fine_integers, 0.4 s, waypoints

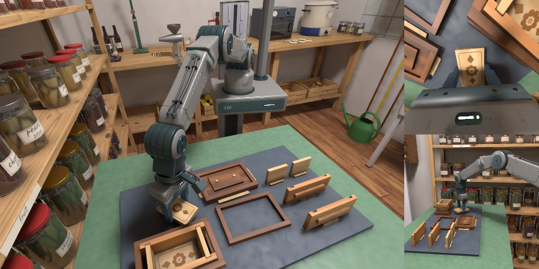R 694 -281 45, 1 -1 -100, 83 -56 1, 57. Base. Camera 1031 -204 516, -82 1 -57, 4 100 -5
69445,-28103,4491,27661,14584,17,5720,0,0,0

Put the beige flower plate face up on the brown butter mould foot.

64733,-20906,7491,24081,19950,-45,4721,-4,0,-1
